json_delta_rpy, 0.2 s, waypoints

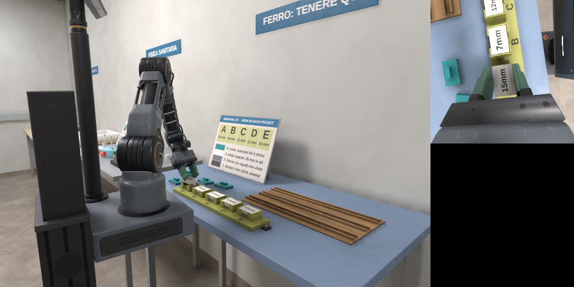R 313 187 73, 7 -64 -77, -99 -11 0, 39. Base. Camera -182 -823 395, 52 84 -17, 85 -53 -2

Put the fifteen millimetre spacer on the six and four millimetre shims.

{"arm": {"position": {"x": 0.0, "y": 0.1, "z": -9.1}, "grip": 0.30}}
